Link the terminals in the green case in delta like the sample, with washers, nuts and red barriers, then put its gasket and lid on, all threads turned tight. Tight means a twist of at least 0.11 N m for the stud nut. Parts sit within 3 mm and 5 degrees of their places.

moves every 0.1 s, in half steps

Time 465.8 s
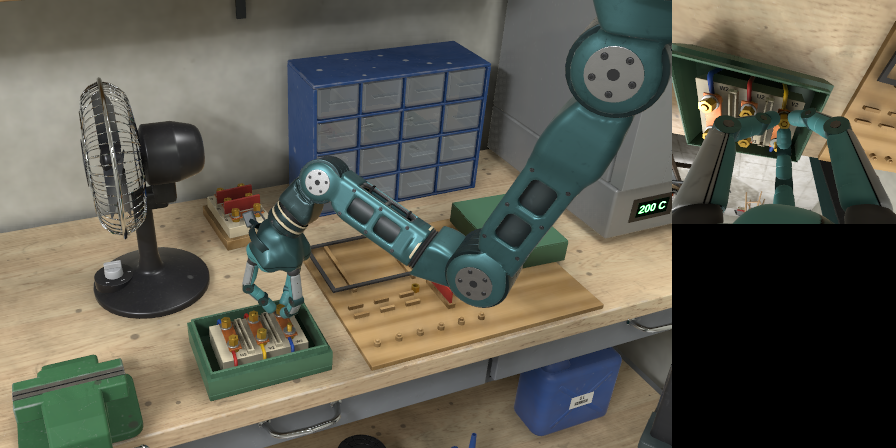C531 R480686493500600500598500519013t500485650i513507651m487507651e553646465

R500500500500374500500t500496502i502501501m500500501
R498500500500374500500t500496502i503502502m501499502
R498500502498382500500
R498498500498424500500m504498501
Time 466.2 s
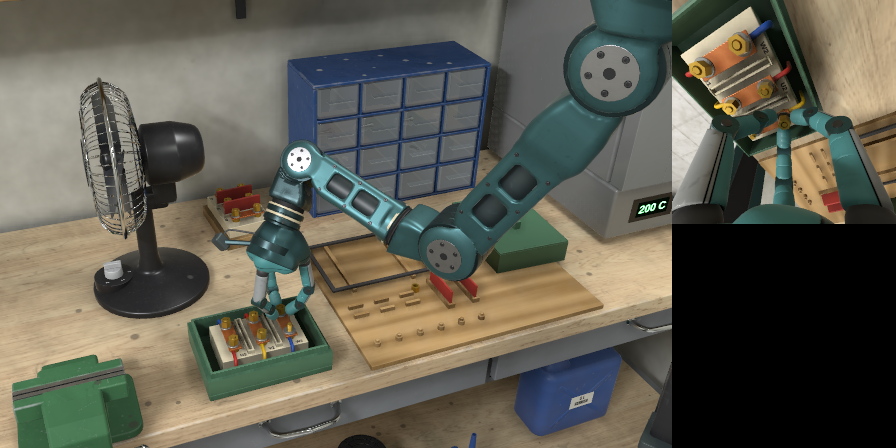C531 R480687493500600501548499588018t500481652i516509652m487508653e543640473

R500498500498478502500t500502500i497498499m503498499
R500500500500544500500t500508497i490494495m510494494
R500500500500594500500t500513494i483490490m517490488
R500500500500620500500t500512493i484491490m518489487
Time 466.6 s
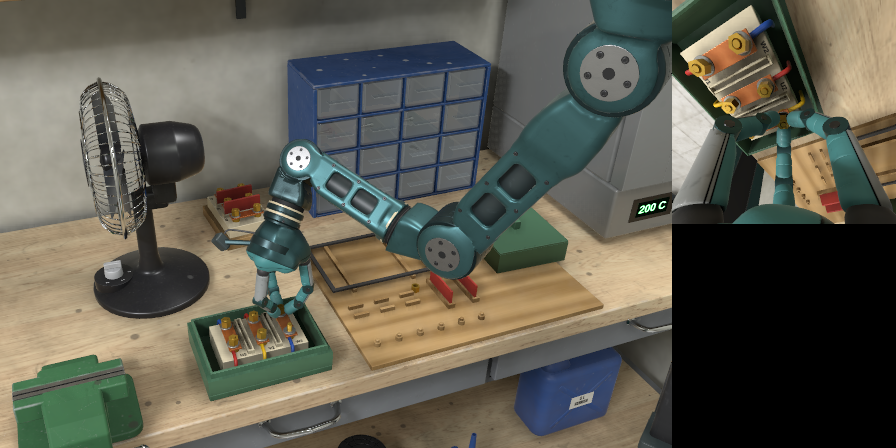C531 R480687493501600500564500577010t500486651i511506650m489506652e545641472

R500498498500626500500t500507496i489494494m513492492
R498498498502626500500t500502499i497498498m504498498
R498498498502608502500t500499501i501501501m499501501
R498498500502526502500t500498500i502501500m498501500
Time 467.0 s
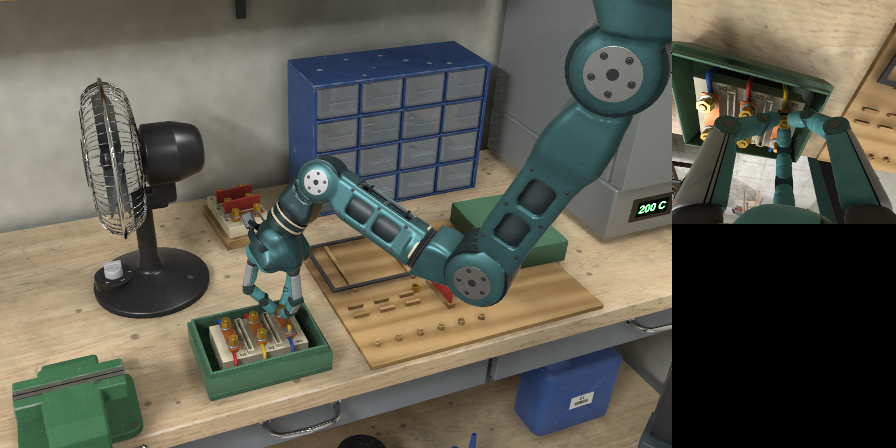C531 R480687493500600500600500503011t500486651i512507651m488507652e554646464

R500500500500438500500t500497500i502501500m498501500
R500500502500386498500
R498500502500376500500t500499502i500500501m502499500
R498500500498374500500t500501502i499499502m504498500
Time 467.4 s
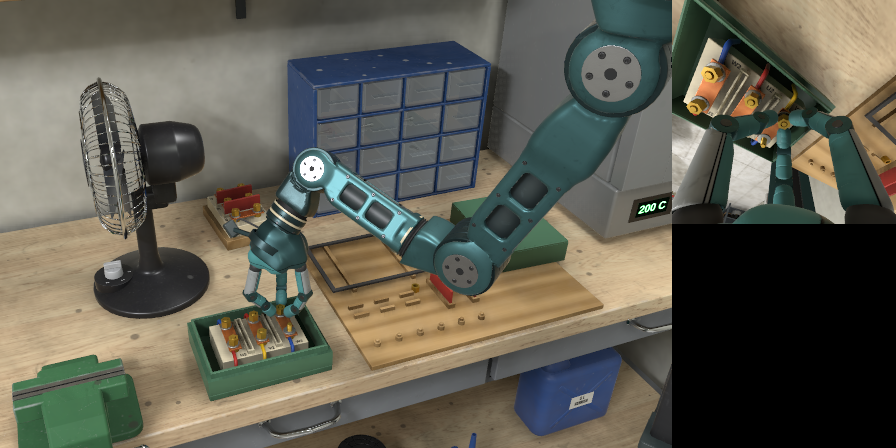C531 R480687493501600501580499559016t500483651i514508651m486508653e548643469

R500500500498382500500t500502501m501500500
R500498500498422502500t500504500i497498500
R500500500498476500500t500505500i495497500m499500499
R500500500500544498500t500504500
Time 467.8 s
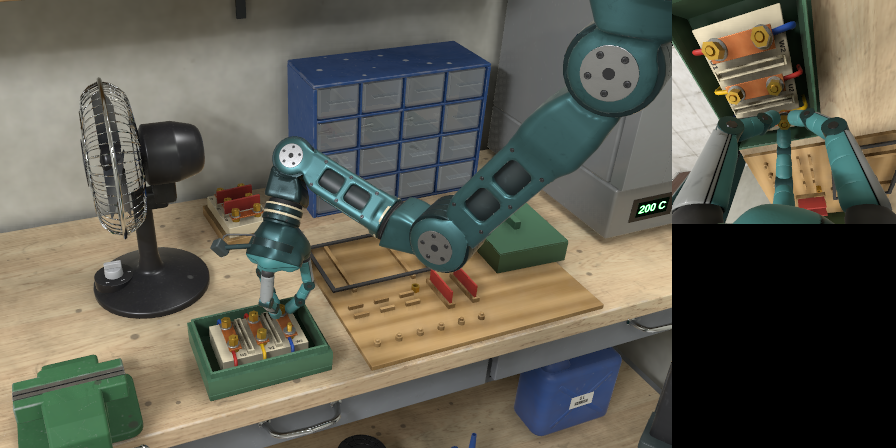C531 R479686493499600500537501593012t500486652i512507653m486508653e542639475

R502500500500596498500t500500499i499499499m502499499
R502500498500620500500t500506497i493496495m510494496
R502500498500626500500i492495495m510494495
R502500498502626500500t500502500i497498499m502499499
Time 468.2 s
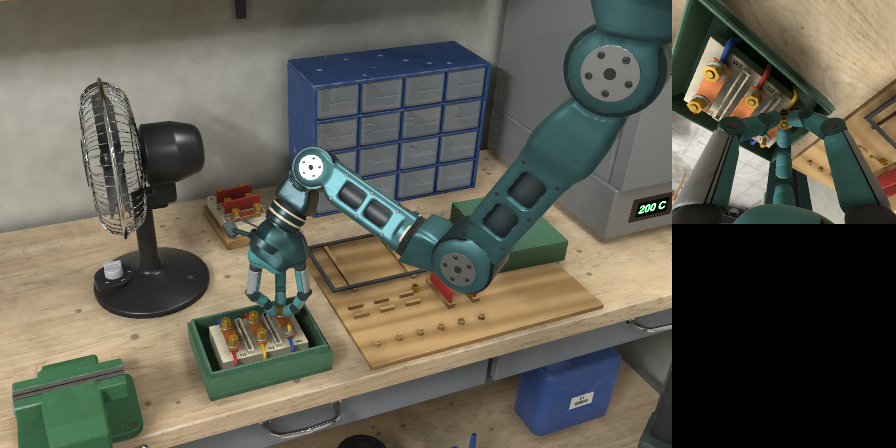C531 R480687493501600500591499542010t500487652i511506653m488507652e550644468

R500500498502610502500t500499501i500500501m497502501
R500500498502528502500t500498500i501501500
R500500498500438500500t500498500i502501500m497502500
R500500502500386500500t500497500m497502500
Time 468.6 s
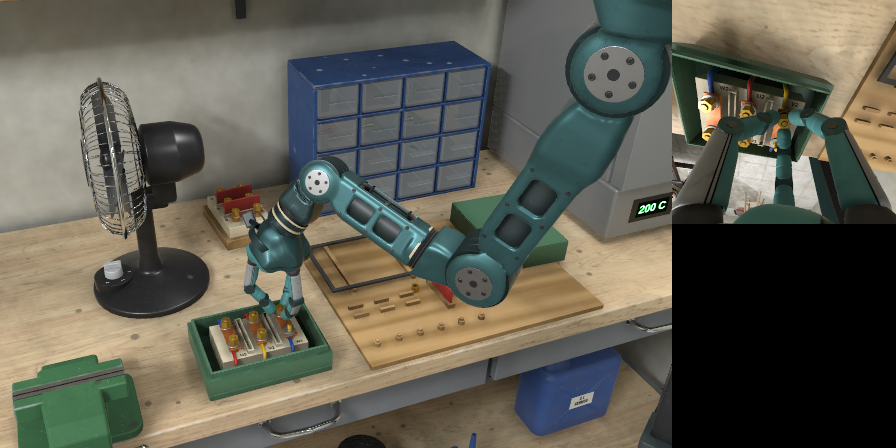C531 R480686493500600500598500520015t500485653i514508654m485509653e553646465

R500500502500376500500t500504500i498499499m504498500
R498500502500374500500t500506500m505497500
R498500500500382500500t500501499
R500500500498424500500t500503499i497498499m502499499
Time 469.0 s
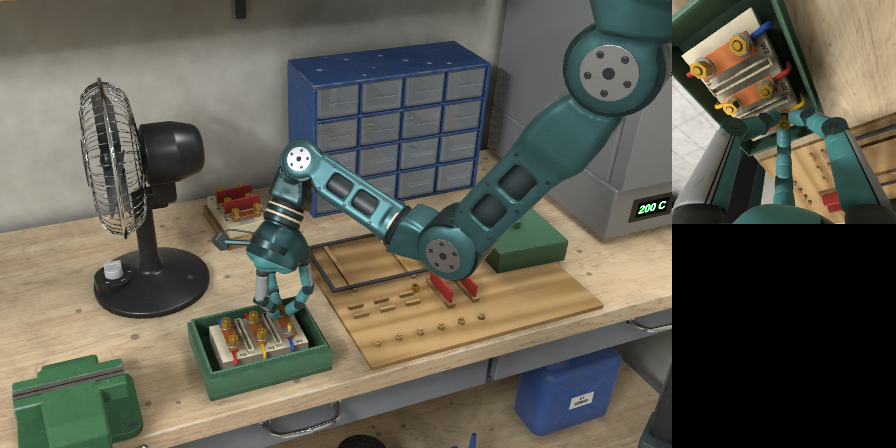C531 R480687493500600501548499588012t500486654i513507653m487508654e543640473

R500500500498478500500t500508496i491495495m509495495
R500500502500544500500t500514493i484491490m516491490
R502500502502594500500t500512494i486492491m515492491
R502498500502620500500
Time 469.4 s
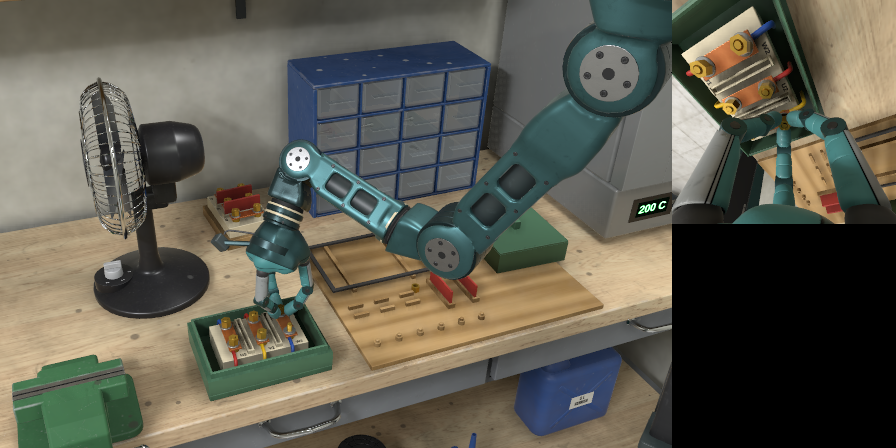C531 R480687493500600500564500577009t500488652i511506652m488507652e545641472

R502498500500626500500t500509496i489494494m511494494
R502498500500626500500t500503498i496498498m504498498
R502498500502610502500t500499500i501500500m499500500
R500498498502528502500t500499500m499501500
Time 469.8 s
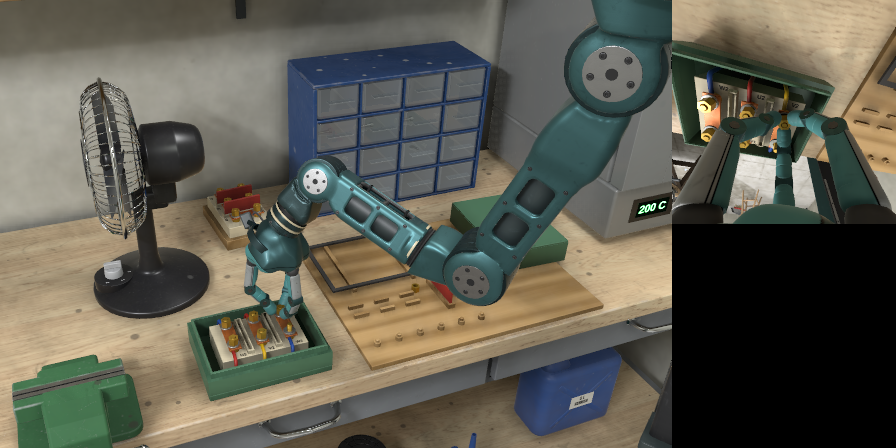C531 R480687493501600499600499504011t500487653i512507652m487507653e553646464

R502498498502440500500t500499500i501501500m498501500
R500500502500388500500t500498500i501501500m498501500
R500500502500376500500t500501500i499500500m503498500
R498500502500374500500
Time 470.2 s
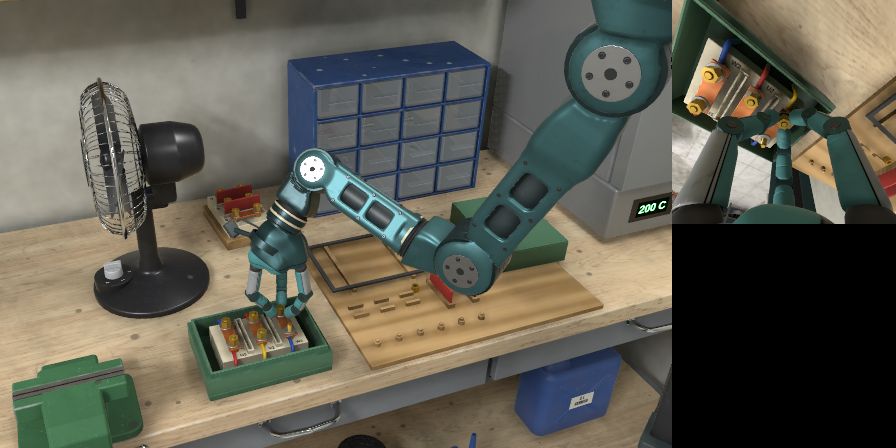C531 R480687493500600500581499559015t500484653i514508653m486508653e549643469

R498500500500382500500m505497500
R498498500498424500500t500505497i495497497m505497497
R500498500498476500500t500510494i488493493m511493492
R500500502500544500500t500514492i482489488m518490487
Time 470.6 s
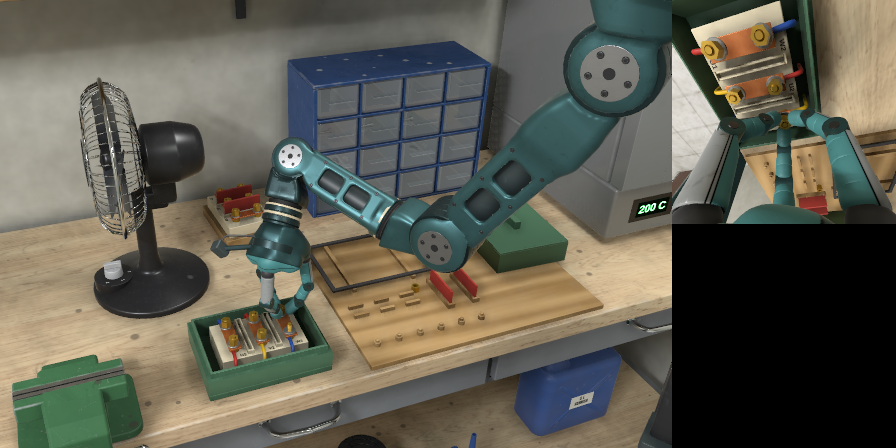C531 R480687493500600500538500593010t500488652i512507652m488507653e542639474

R500498502502594500500t500509496i487493493m513492492
R500498502502620500500
R500498500500626500500t500507497i490495495m510494494
R500498500500626502500t500503498i497498498m504498498
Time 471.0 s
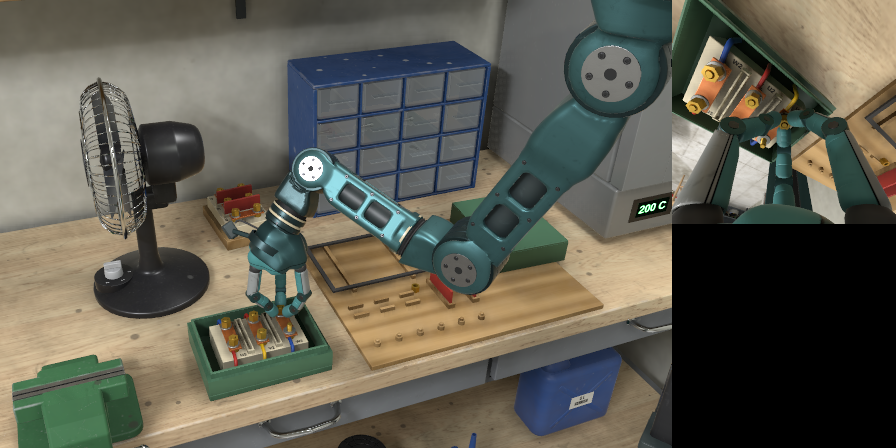C531 R480687493501600500591499542009t500488652i512507652m489506652e550644468

R500498500500618502500t500500499i500500499m499500500
R500498500502576502500t500499500i501500500
Rt500498500i501501500m499501500
Rt500498500i502501500m499501499
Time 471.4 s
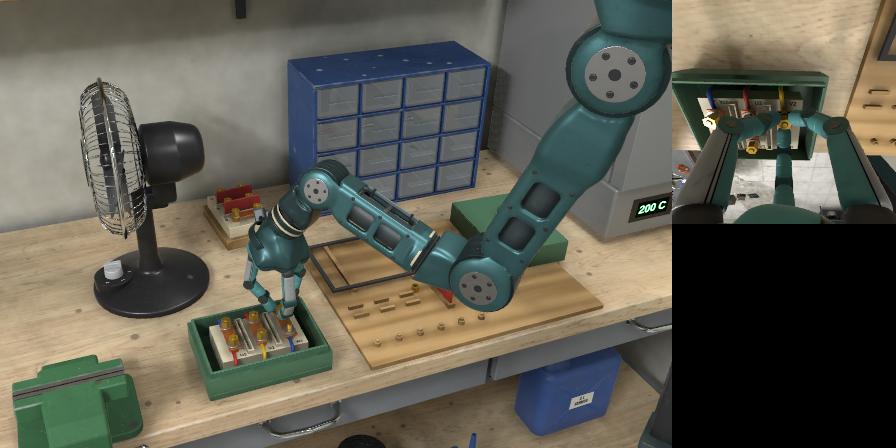C531 R479686493499600500599501487013t500486652i513508652m486508653e554647463

Rt500497500i503502500m498501499
Ri502501500
Rt500498500m498501500
R502502498t500498500i501501500m498501500
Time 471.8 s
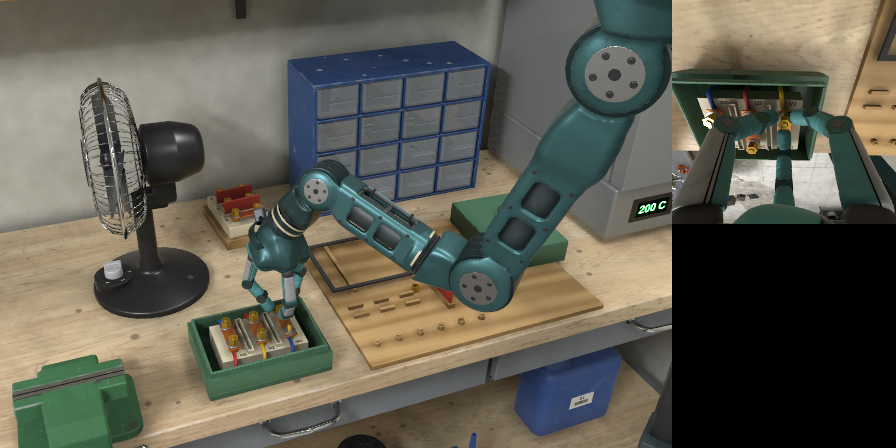C531 R479687493500600500599501488018t500483652i515509652m485509652e554647463

Rt500498500
R502502498
Rt500499501
hold
hold
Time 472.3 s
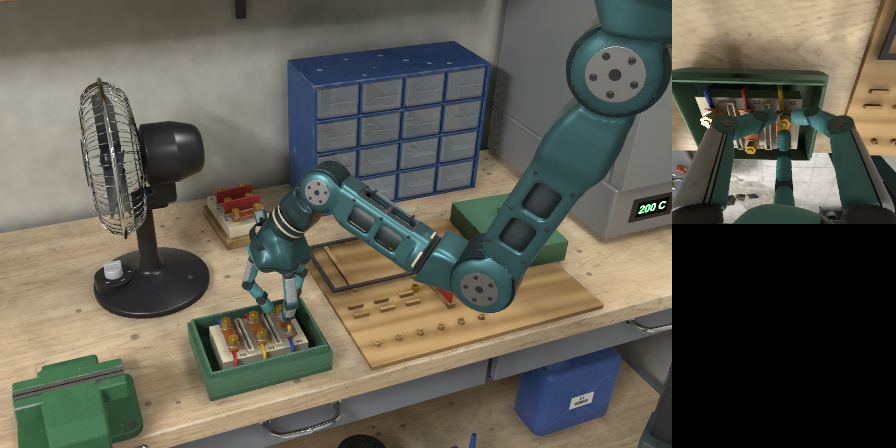C531 R480687493500600500599500488022t500481653i516509652m483510652e555647463

R500500500500452498500i501500501
R500500500500404498500
R498500502500378500500
R500500502498374500500t500504500i497498500m501499501
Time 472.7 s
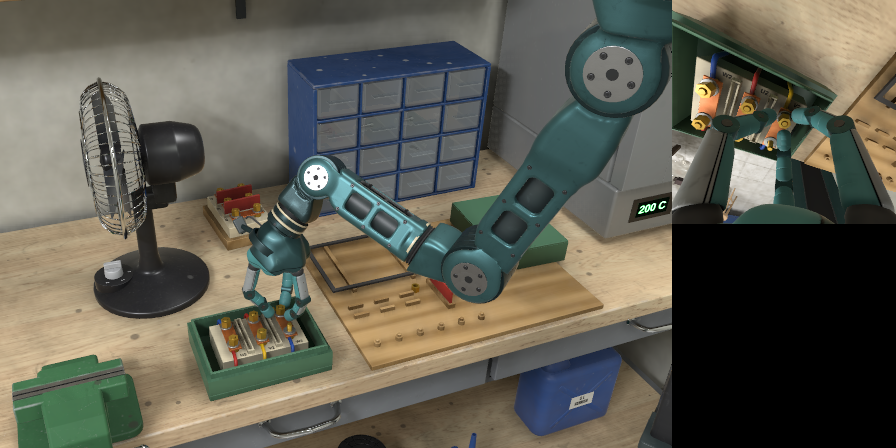C531 R480687493501600501592499540022t500481653i517510653m483510652e551645467

R497498504498374500500t500506500i495497500m503498501
R498498502498382502500t500506500i495497500
R498498500498424502500t500506500i495497500m505497500
R500500500500478500500t500502499i495497499m505497499
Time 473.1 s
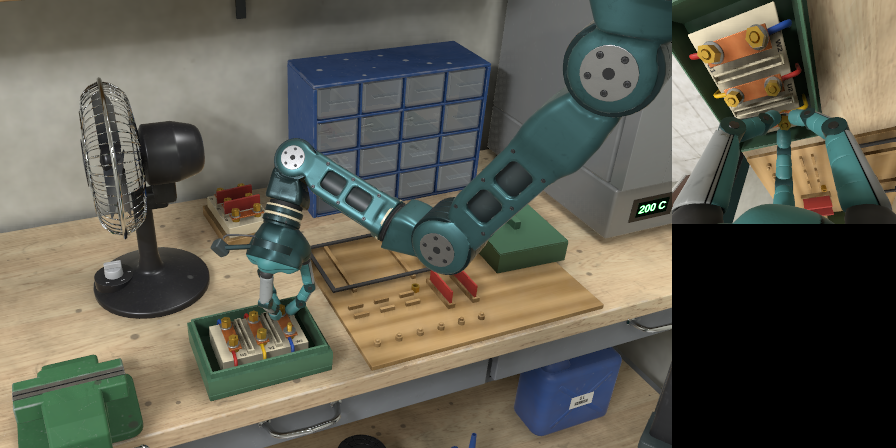C531 R480687493500600500538500592012t500487653i513507653m486508653e542639474

R502500500500544498500t500500499i499499499m506497499
R502500500500594498500t500507497i492495496m508496496
R502500500500620500500t500514494i485491491m514492491
R500500500502626500500t500512494i486492492m512493492
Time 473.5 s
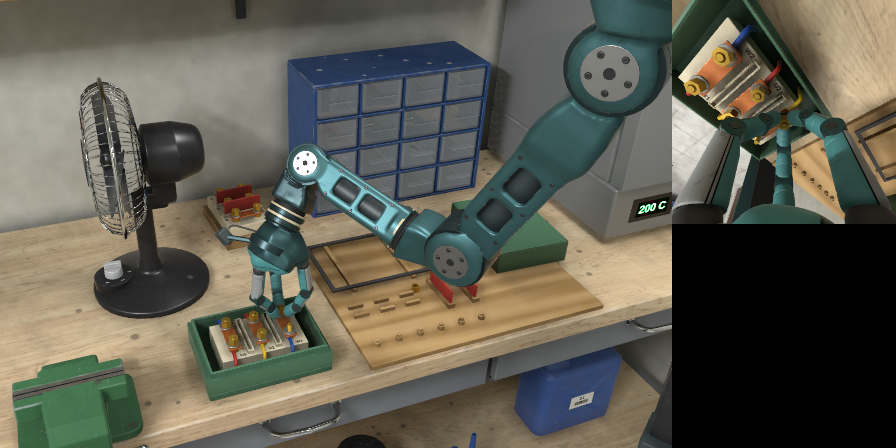C531 R480687493501600500579499561009t500487653i511507653m489506653e548643470

R500500498502626500500t500503498i496498498m503498498
R500498498502610502500t500498500i502501500m499501501
R502498498502528502500t500497500i502501500m498501501
R502500500500438500500t500497500i502501500m498501500
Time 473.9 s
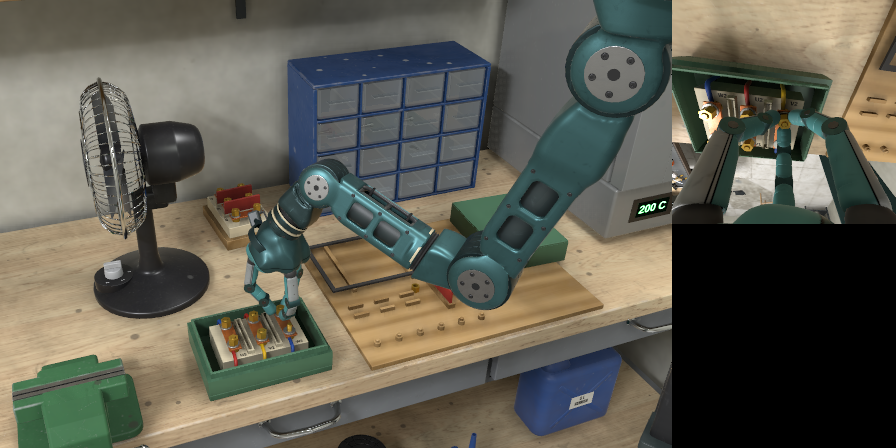C531 R480687493500600500600500502013t500485653i514508653m488507653e554646464

R500500502500386500500t500497500i502501500m497502500
R498500502500374502500t500502499i496498499m504498499
R498500502500374502500t500502499i494497499
R498500500500382500500i498499499m505497499
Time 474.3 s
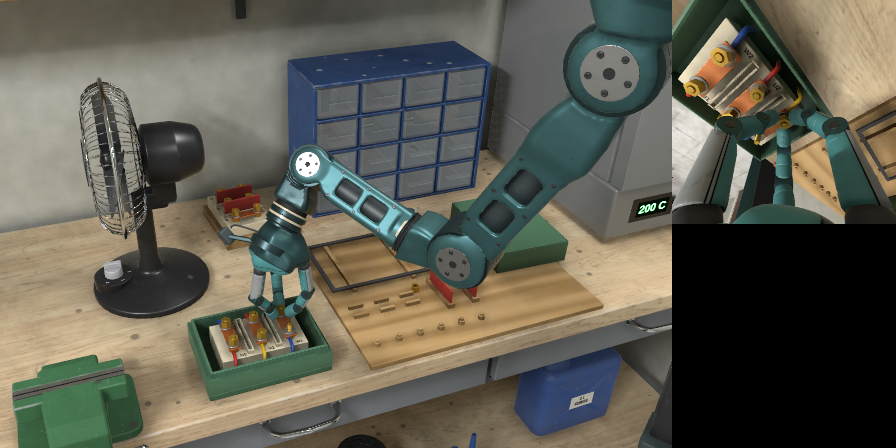C531 R480687493500600500565500576013t500484652i513508653m488507653e546642471

R498498500498424500500t500503499i495497497m504498498
R498498498498478500500t500509496i488493493m511494493
R498500500500544500500t500513493i481489488m518490488
R500500500502594500500t500513493i481489487m519489487
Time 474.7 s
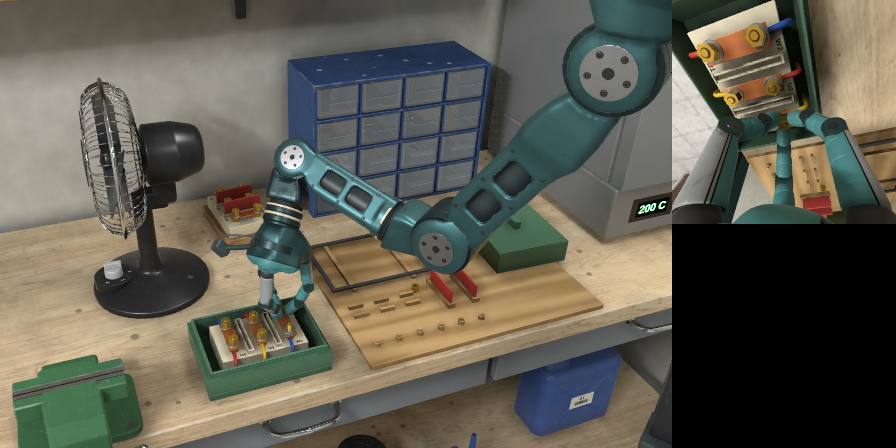C531 R480687493500600500547500588009t500487651i511507652m489506652e543640474

R500498500502622500500i482490488
R500498500500626500500t500509496i486492492m514492492
R500498500500626500500t500503499i495497498m505497498
R500498500502610502500t500499500i501500500m499500500
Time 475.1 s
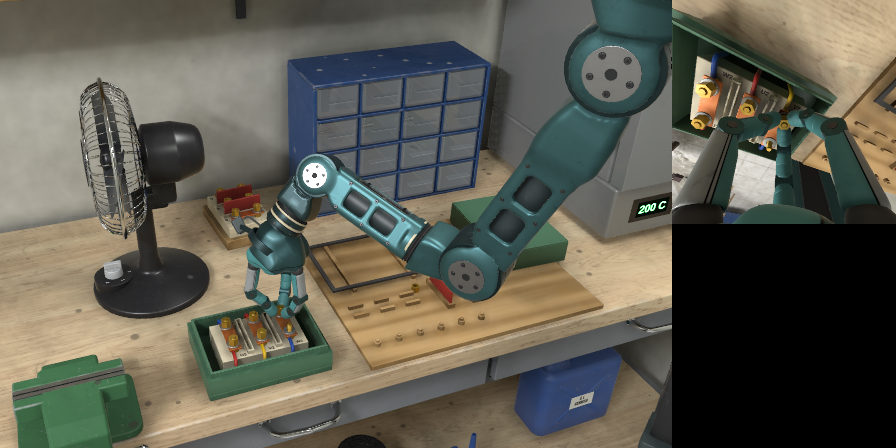C531 R480687493501600499598499521009t500487652i512507652m489506652e552645466

R500498498502528502500m499501500
R502500498500436500500t500498499i501501499m499501499
R500500502500386500500t500498499i501501499m498501499
R500500502500374500500t500498501i499500500m503499500
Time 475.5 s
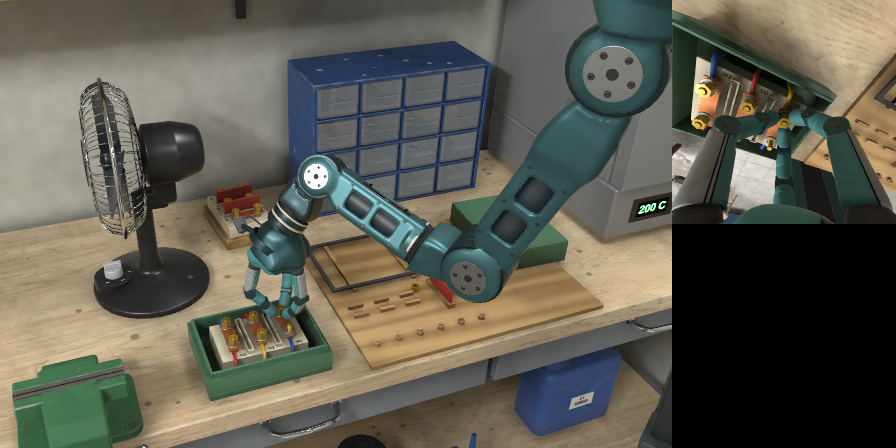C531 R480687493501600500592499540014t500484651i514508652m487507652e551645467

R498500502500374500500t500498501i500500501
R498500500500382500500t500498501
R498498500498424500500t500503499i495497498m504498498
R498500500498476500500t500509496i488493493m511494493
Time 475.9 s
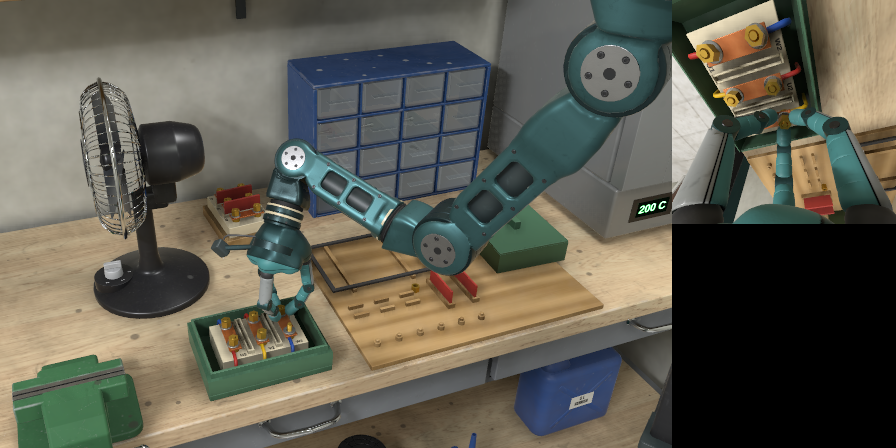C531 R480687493500600500538500592014t500483652i514508653m488507653e542639474

R500500502500544500500t500514493i482490488m517490488
R500500500500596500500t500511494i482490488m518490487
R500498500500622500500
R500498498502626500500i484491490m517490489
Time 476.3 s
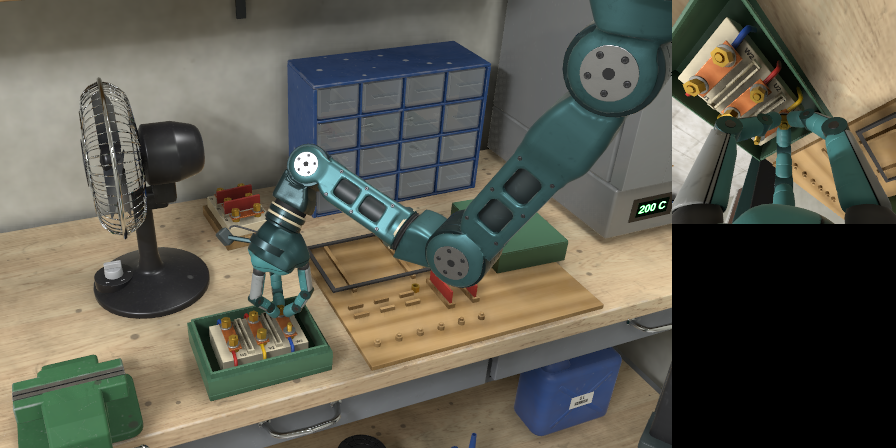C531 R480687493501600500579500561008t500487650i511506651m490506652e548643470

R500498498502624500500
R500498500500616502500t500507497i488493493m513493492
R500496500500576502500t500502499i496497498m504497498
Rt500499500i501500500m499500500
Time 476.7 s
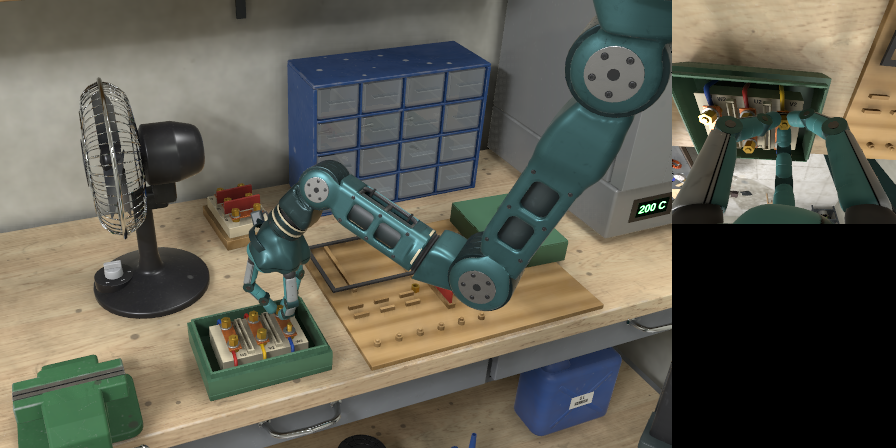C531 R480687493500600499599500490009t500487650i512507652m489506652e554647463

R500498500502506500500t500499500
Rt500498499i501501499m499501499
Rt500498499i502501499m499501499
R500500498t500494501i506503500m494503500
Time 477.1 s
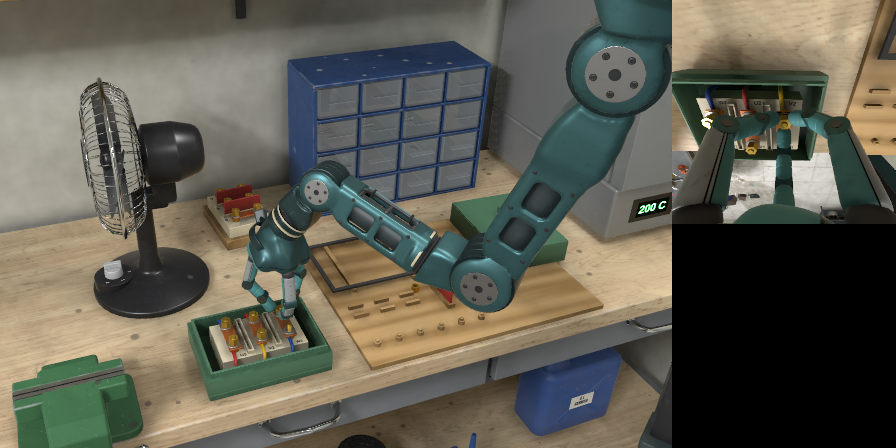C531 R480687493499600500599501487014t500485650i513508651m487508652e555647463

Rt500494502m493504500
Rt500495502i505503501
Rt500497501
Rt500498501m499501501
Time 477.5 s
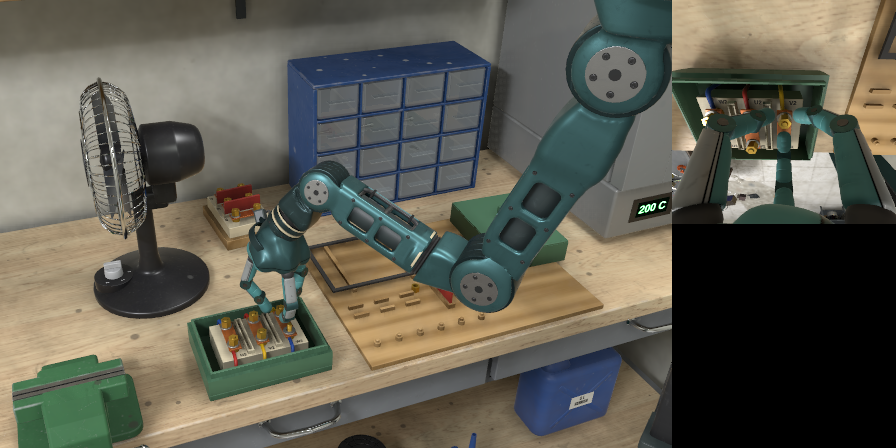C531 R480687493500600500599500487029t500478652i520511652m480511652e555647463

hold
hold
R502500500500460498500t500502500i498499500m502499499
R502500500500420498500t500501500i500500501m501500500
R500500502500400500500
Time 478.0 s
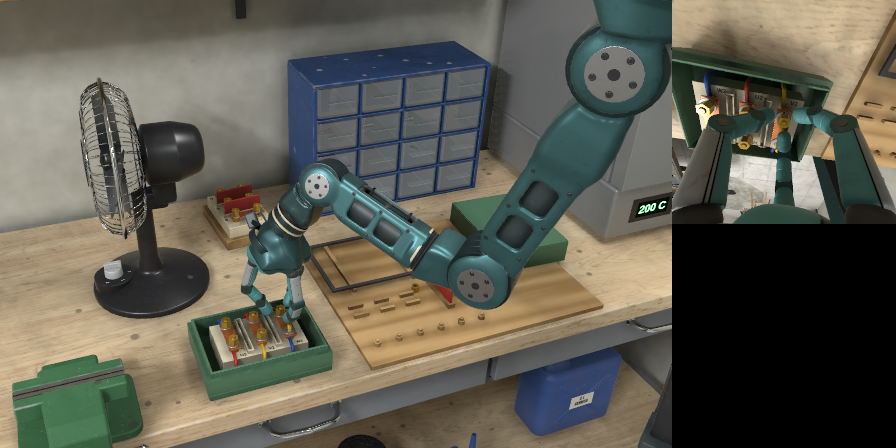C531 R480687493501600501599499514027t500478652i519511652m481511652e553646465

R498500502498400502500
R498500502498398502500
R498498502500406500500
R498498500500438500500
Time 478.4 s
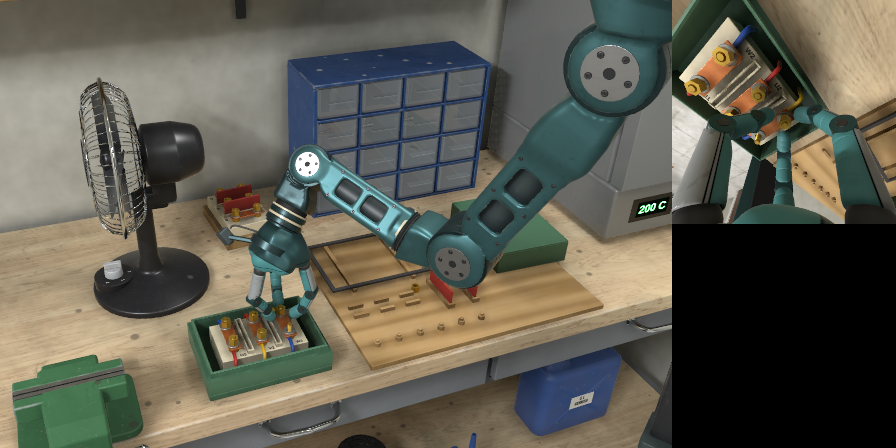C531 R480687493500600500567500574028t500478652i520511653m481511653e546642471

hold
hold
Rt500503500i497498500m503498500
Rt500505500i495497500m505497500
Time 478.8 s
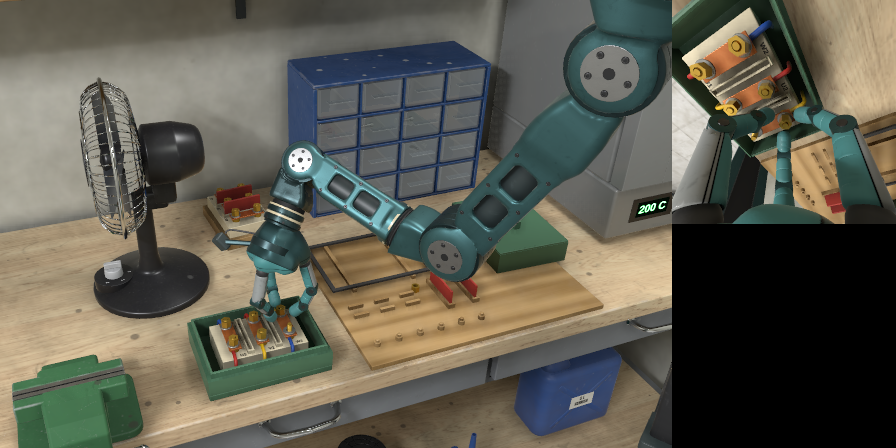C531 R480687493500600500558500581027t500479652i519511653m481511653e545641472

R500500502500500500500t500505500i495497500
Rt500505500i495497500m505497500
Rt500505500i495497500m505497500
Rt500505500i494497499m505497499
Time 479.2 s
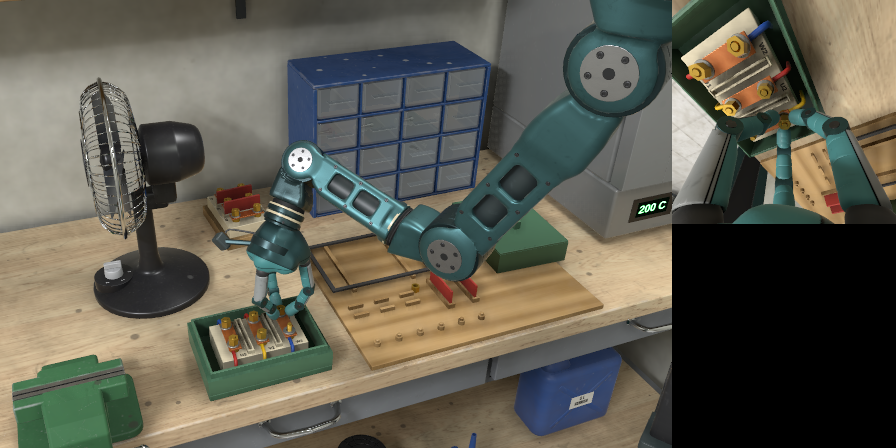C531 R480687493500600500558500581013t500486652i513508653m487508653e545641472

Rt500505500i494497499m503498499
Rt500504498i493496496m507496496
Rt500512493i483490489m517490490
Rt500518488i476486482m524486483
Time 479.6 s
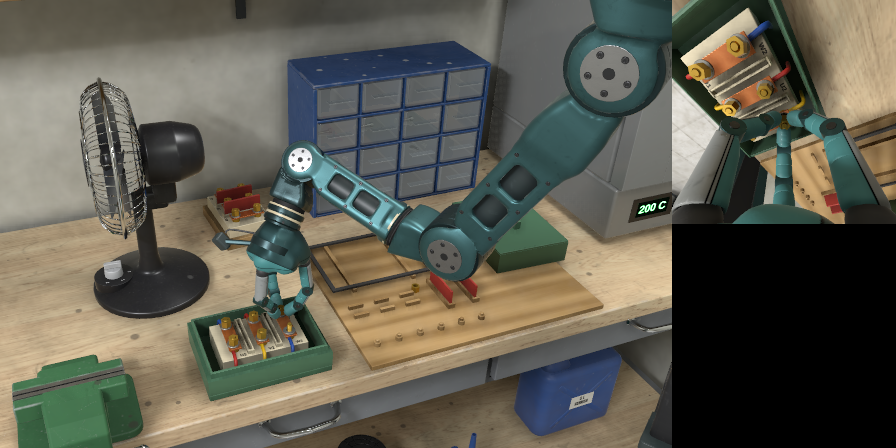C531 R480687493500600500558500581008t500488652i511506653m489507652e545641472

R500500498500506500500t500517490i477487484m523487484
R502500500500540500500t500517490i477487484m523487484
R502498500500576500500i477487483
R502498498500598500500t500518489i475486482m524486482
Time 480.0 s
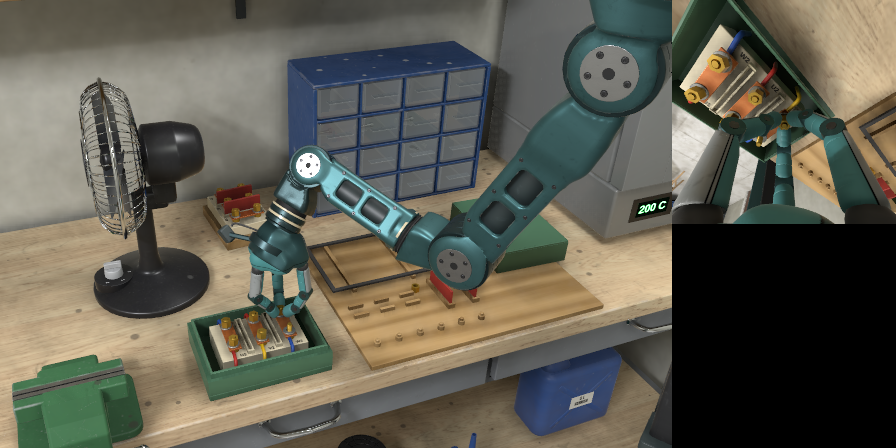C531 R480687493500600500583500556008t500488652i511506652m489506652e548643470

R502500498500602500500t500519488i474485480m525485481
R502498498500602500500
R502498498502594500500i474485481
R500498498502562500500
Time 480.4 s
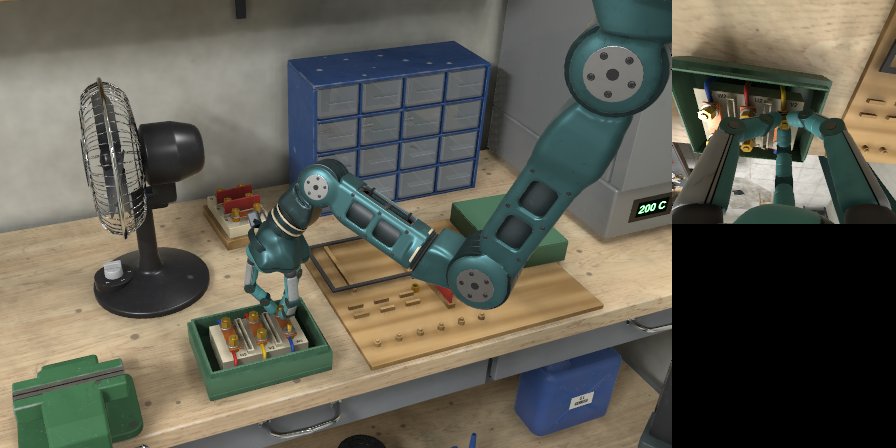C531 R480687493500600500600500493008t500488652i511506652m489506652e554646464

hold
R500498498500506502500
hold
R500498498500502500500
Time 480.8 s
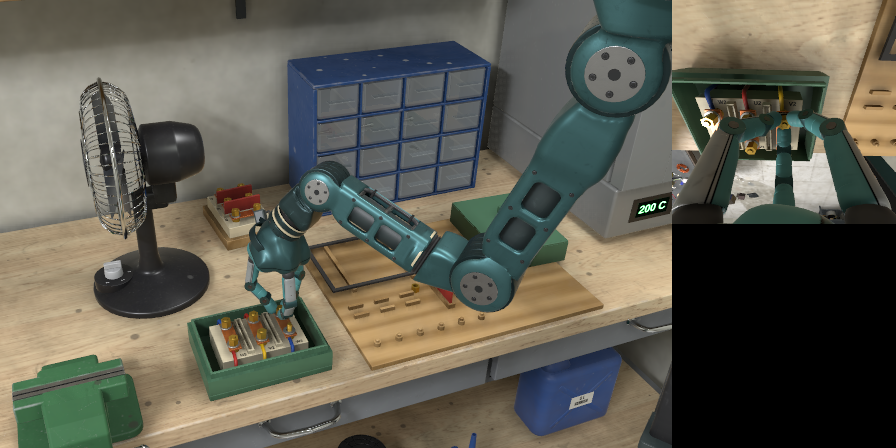C531 R480687493500600500599500488008t500488652i511506652m489506652e555647463

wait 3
Rt500515492i480488487m519489488
Rt500505497i493496496m507496496
Rt500499500i501500500m499500500
Rt500499500
Rt500499500i501500500m499501500
Rt500498499i501501499m498501499
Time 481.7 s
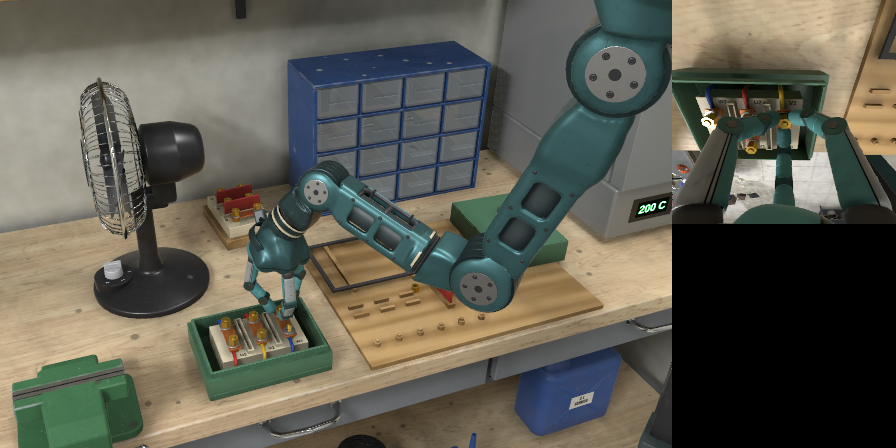C531 R480687493500600500599500487013t500486652i513508653m488507652e554647463

Rt500494500i505503499m495503500
Rt500492500i508504499m493504500
Rt500494501i506504500
Ri503502500
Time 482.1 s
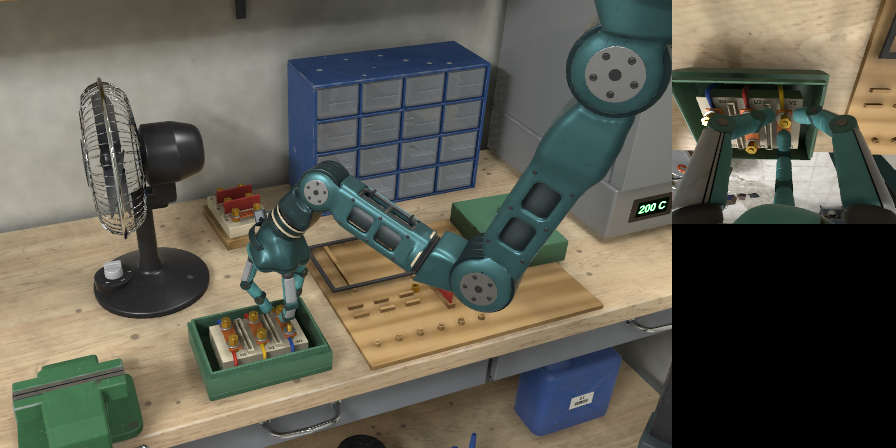C531 R480687493500600500599500487027t500478652i520511652m482511652e554647463

hold
Rt500499500
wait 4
R500500502
hold
hold
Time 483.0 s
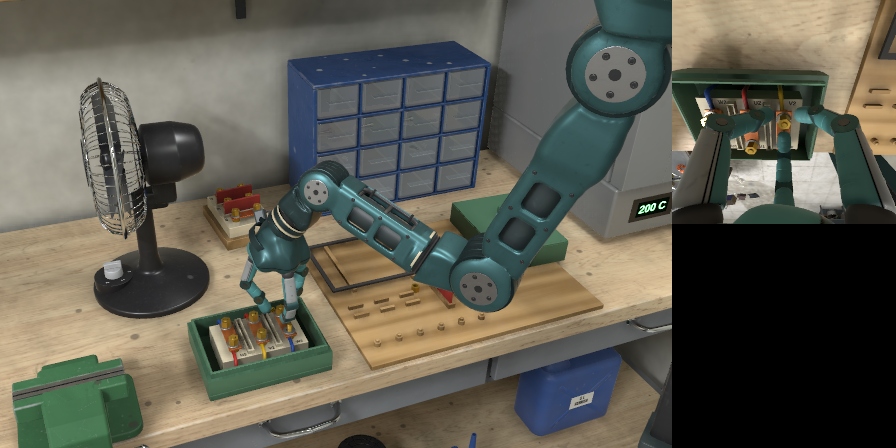C531 R480687493500600500599500487030t500477652i520512652m480511652e554647463

R500498500
hold
R500500500500492500500
R500500500500454500500t500504499i496497499m504498499
